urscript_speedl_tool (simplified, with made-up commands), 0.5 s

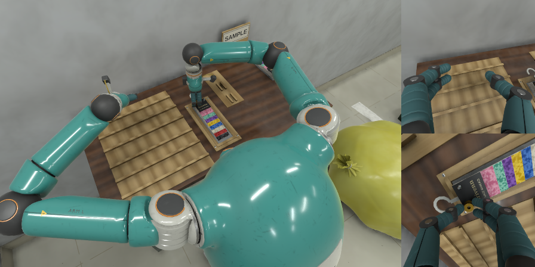R -40 749 677, 0 100 0, 12 0 -99, 14, tips 0 -16 145, 12 15 146, -12 16 146. L -307 625 579, -19 65 74, 97 0 25, 63, tips 0 41 146, 12 -40 147, -12 -40 146. Base. Camera 811, -2 83 56, 100 3 0

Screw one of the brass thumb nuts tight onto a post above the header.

right: speedl(in_tool([-0.003, 0.002, -0.001, 0.00, 0.00, -2.22]), a=5)
right: rq_move(227)
right: set_thumb([0.000, 0.000, 0.000])
right: set_index([0.000, 0.000, 0.000])
right: set_middle([0.000, 0.000, 0.000])
left: speedl(in_tool([0.000, 0.000, 0.000, 0.00, 0.00, 0.00]), a=5)
left: rq_move(126)
left: set_thumb([0.000, 0.000, 0.000])
left: set_index([0.000, 0.000, 0.000])
left: set_middle([0.000, 0.000, 0.000])
set_base([0.000, 0.000, 0.000])
